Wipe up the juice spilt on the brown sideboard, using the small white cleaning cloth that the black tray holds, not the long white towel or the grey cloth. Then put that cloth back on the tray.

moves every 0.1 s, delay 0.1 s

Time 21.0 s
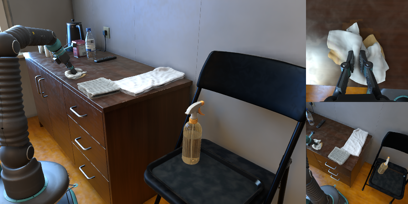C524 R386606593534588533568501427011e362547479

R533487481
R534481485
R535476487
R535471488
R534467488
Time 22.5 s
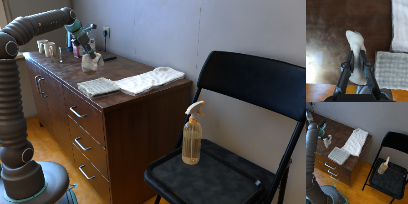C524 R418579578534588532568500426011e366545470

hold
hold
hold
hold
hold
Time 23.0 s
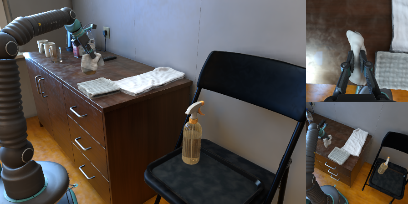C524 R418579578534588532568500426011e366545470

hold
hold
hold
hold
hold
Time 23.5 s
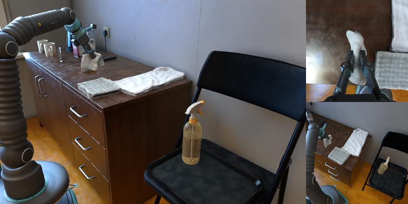C524 R418579578534588532568500426011e366545470

hold
hold
hold
hold
hold
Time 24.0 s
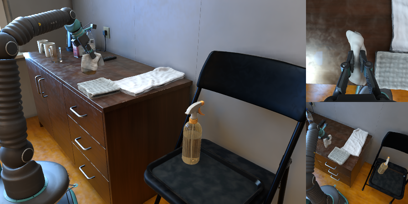C524 R418579578534588532568500426011e366545470

hold
hold
hold
hold
hold
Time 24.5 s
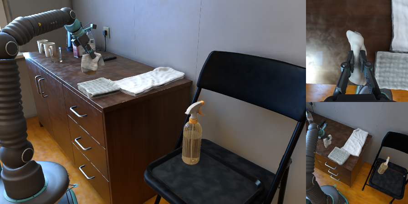C524 R418579578534588532568500426011e366545470

hold
hold
hold
hold
hold
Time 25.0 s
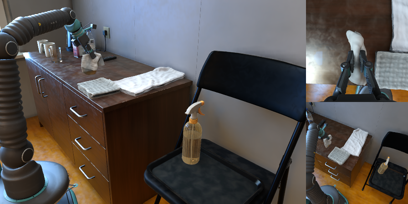C524 R418579578534588532568500426011e366545470

R504498496500501500500
R510496490500502500500
R519493480500505500500
R527491471500508500500
R533490463500511501500
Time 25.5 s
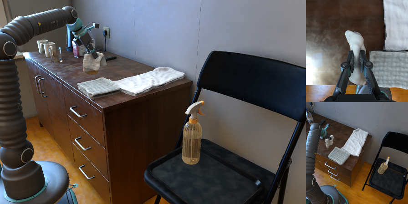C524 R424577572536588530564500423011e366545468

R536491458499512501500
R538494456499513500500
R537496455499514500500
R537498454499514500500
R536500454499513500500
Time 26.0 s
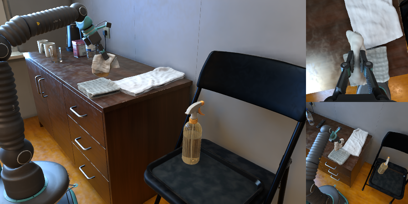C524 R443573549540589521545501411011e364545462

R536500453499513499500
R536500454499514499500
R536500454499514499500
R536500454499513500500
R537500453499512499500
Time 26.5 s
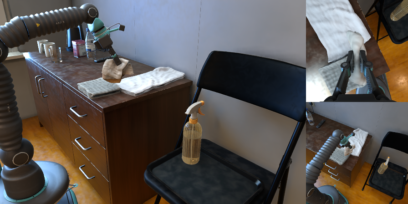C524 R461573525544589511524501403011e363545459

R537501454499512499500
R536500454500512499500
R536500454500512499500
R536500453499511499500
R537501454499511499500
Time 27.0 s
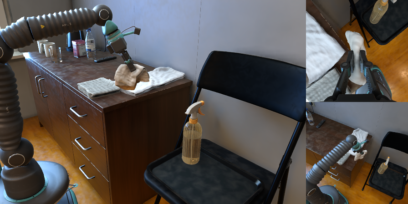C524 R480573500546589502504501400011e366545461

R537500454499511498500
R537500454499510498500
R536500454499509498500
R537500454499509498500
R537501455499509498500
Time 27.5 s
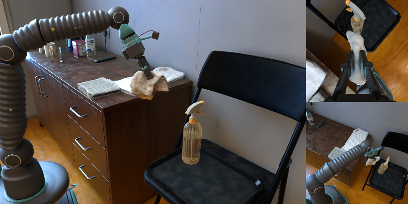C524 R498573475547588494487500401011e378546462

R538504455500508498500
R538508457500508498500
R539513458499507498500
R539519462499506498500
R538525465499505498500
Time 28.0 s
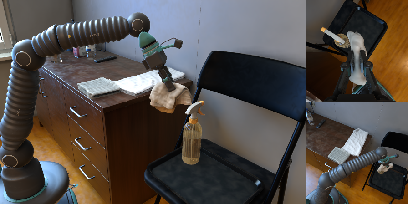C524 R518577452548587487474501404011e394550459

R537531470499505498500
R536536474499504498500
R535541479499503498500
R532545484499502498500
R530549489499502498500
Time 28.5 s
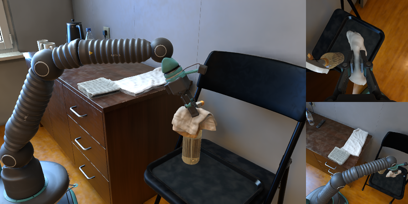C524 R537596438549585483467500406011e411557455

R528550493
R527551494
R527550494499501499500
R527551494
R526550495
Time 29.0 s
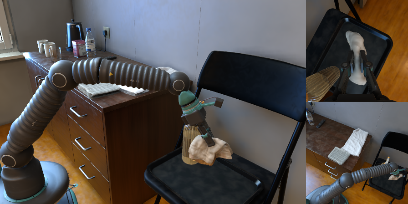C524 R551622433550584481466500406011e425566453

R521550495500500499500
R516548497
R509546498
R503543499
R500537500
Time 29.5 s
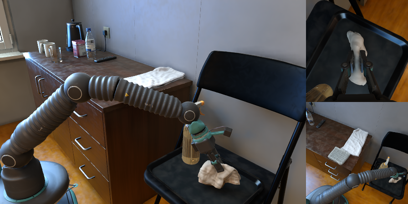C524 R560648431551584481466500406011e436577451

R500531501
R500523501
R499516500500501500500
R499508500
hold
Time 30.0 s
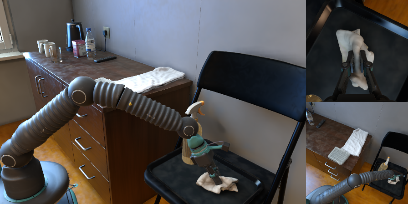C524 R560660431551584481465500406011e439580451

hold
hold
hold
R500500500500500500500
hold
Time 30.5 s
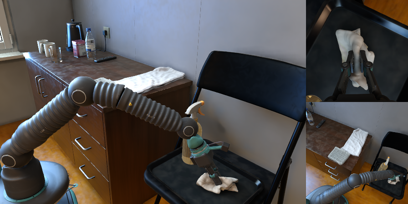C524 R560661431552584481465500406011e439580451

hold
hold
R500500500500500500500
hold
hold
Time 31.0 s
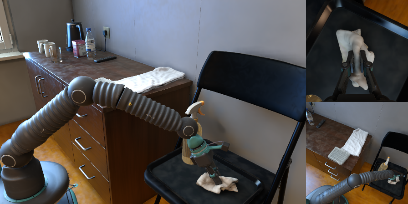C524 R560660432552583481466500406011e439580451

hold
hold
R500501500500500500540
R500501500500500500540
R500500500500501500540
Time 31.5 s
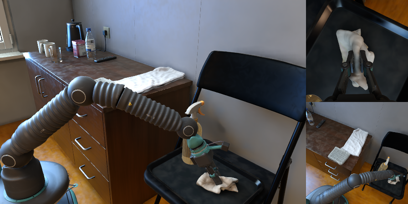C524 R560660432552583481466500406011e439580451

R500500500500501500540
R500500500500500500540
R500500500500500500525
hold
hold
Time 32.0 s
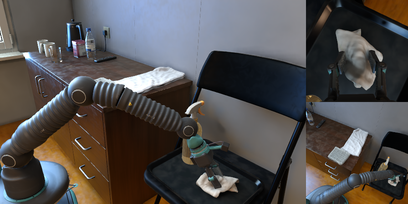C524 R560661432552583481465500406058e439580451

hold
hold
R499498499
R499495499
R497487499500500501500
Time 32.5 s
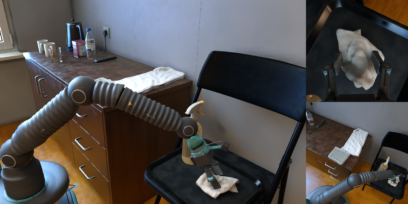C524 R560660431552583481465500406066e439580451

R495476498
R492465497
R490457497
R489456497
R489460497
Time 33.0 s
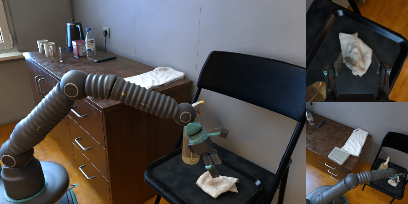C524 R556644430551584481465500406066e434574451

R491468497
R493478498
R496488499
hold
hold
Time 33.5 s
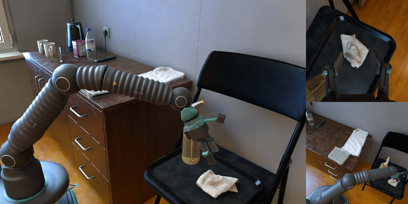C524 R552631429551584481465500406066e428569451

hold
hold
hold
hold
hold
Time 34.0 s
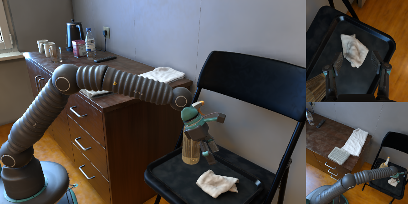C524 R553631429551584481465500406066e428569451

hold
hold
hold
hold
hold
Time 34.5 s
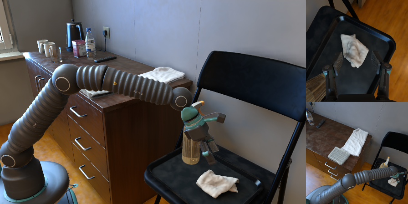C524 R553631429551584481465500406066e428569451

hold
hold
hold
hold
hold
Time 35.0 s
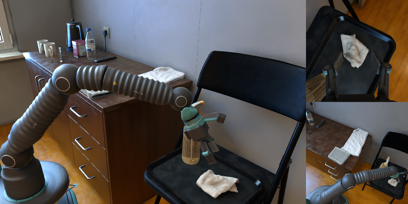C524 R553631429551584481465500406066e428569451

done
